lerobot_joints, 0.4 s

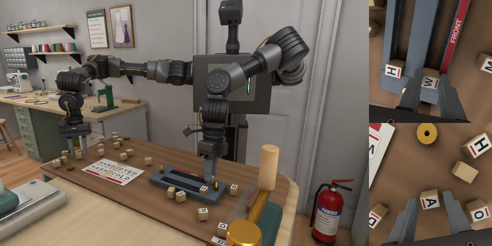R joints 124 77 -134 92 -73 8 -99, 430 -609 42, 9 4 -99, 38 -92 0, 36. L joints 109 -12 -123 78 -54 18 -107, 552 -59 54, 12 -5 -99, -93 35 -13, 23. Torso joints 721. Base. Camera 1190 -14 433, -93 -18 -30, -19 98 -2
{"right_j1.pos": 123.6, "right_j2.pos": 77.0, "right_j3.pos": -134.1, "right_j4.pos": 91.6, "right_j5.pos": -72.8, "right_j6.pos": 7.9, "right_j7.pos": -99.5, "right_grip.pos": 33, "left_j1.pos": 109.4, "left_j2.pos": -12.3, "left_j3.pos": -122.9, "left_j4.pos": 78.4, "left_j5.pos": -54.1, "left_j6.pos": 18.4, "left_j7.pos": -107.2, "left_grip.pos": 21, "t1.pos": 721.4, "forward.pos": 0.0, "left.pos": 0.0, "turn_left.pos": 0.0}

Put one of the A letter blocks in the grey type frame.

{"right_j1.pos": 123.4, "right_j2.pos": 77.0, "right_j3.pos": -134.1, "right_j4.pos": 91.5, "right_j5.pos": -72.7, "right_j6.pos": 8.0, "right_j7.pos": -99.3, "right_grip.pos": 19, "left_j1.pos": 106.7, "left_j2.pos": -15.9, "left_j3.pos": -124.8, "left_j4.pos": 66.9, "left_j5.pos": -58.4, "left_j6.pos": 29.3, "left_j7.pos": -114.8, "left_grip.pos": 18, "t1.pos": 721.6, "forward.pos": 0.0, "left.pos": 0.0, "turn_left.pos": 0.0}
